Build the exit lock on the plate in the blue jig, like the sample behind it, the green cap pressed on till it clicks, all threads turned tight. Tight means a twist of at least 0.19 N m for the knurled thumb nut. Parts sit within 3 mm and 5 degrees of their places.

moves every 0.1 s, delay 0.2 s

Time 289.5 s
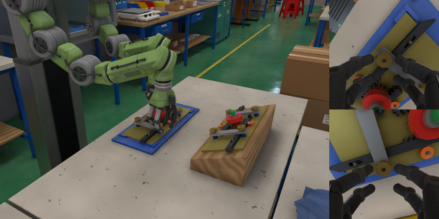C527 R499636484500600500564500577032t519476647i518524646m482523646r482476647e427590507 L495635530500600500596500527032t519524647i518476647m482477647r482524647e445587587

R500499510500441500500 L505499507500441499500
R497499509500441500500 L503500509500441499500
R496499509500441500500 L501499510500441500500
R494499508500441499500 L499499509500441500500
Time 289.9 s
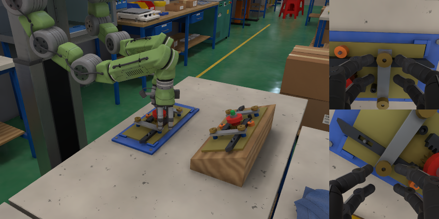C527 R500636488500600500481500598032t519476647i518524646m482523646r482476647e428589509 L498635533500600500540500592032t519524647i518476647m482477647r482524647e445584588

R493499507500441499500 L498499509500441500500
R491500505500441500500e496500502 L495500508500441500500e495495506
R491499503500441500500e498501501 L494500508500441499500e494497506
R490499501500441500500e497502500 L493499506500441499500e494500506
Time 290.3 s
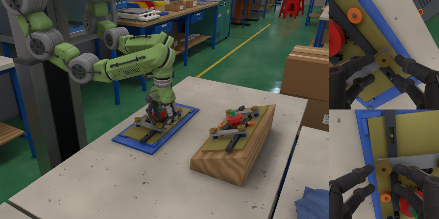C527 R498635491500600500412500547032t519476647i518524646m482523646r482476647e425589511 L498635536499600500453500589032t519524647i518476647m482477647r482524647e444580590

R490500499500441500500e497502500 L491499504500441500500e495504504
R490500497500441500500e497502500 L490500503500441500500e496505503
R491499496500441500500e498502499 L490500501500441500500e496503503
R493499494500441500500e498502499 L490499499500441500500e497501501
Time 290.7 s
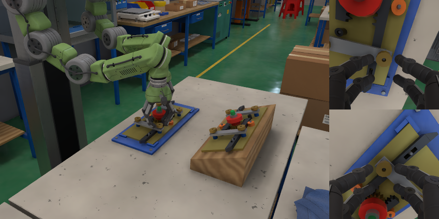C527 R494636491500600500408500461032t519476647i518524646m482523646r482476647e422590511 L495635539500600500402500519032t519524647i518476647m482477647r482524647e441580593

R494499493500440500500t500502500i500499500r500501500e500502498 L491499497500441500500t499497500i500502500m500501500r500499500e498502500
R496500492500440500500t500507500i500494500m500494500r500506500e500502498 L492500495500441500500t499494500i500506500m500505500r500495500e499499498
R498501491500442500500t500503500i500495500m500496500r500505500e501502498 L493501494500442500500t500494500e500494497
R499500494500459500500t500508498i500489497m500489497r500511497 L496500495500459500500t500494500i500506500m500505500r500495500
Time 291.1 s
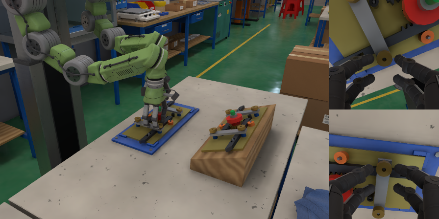C527 R491635488500600500473500404031t519477647i518524646m482523646r482477646e420591511 L491635538500600500423500436030t518522647i518477647m482477647r482523647e439581594

R499499498500482500500t500503500i500498500m500499500r500502500 L498499498500482500500t500497500i500506500m500505500r500495500
Rt500501500i500501501m500497501r500504501 Lt500499499i500501500m500505500r500495500
Rt500499500m500499502 Lt500492497i500510496m500508497r500492497
R499499501500501500500t500502499i500498499m500499500r500501500e500495500 Lt500483493i500521491m500517492r500482492e501501499
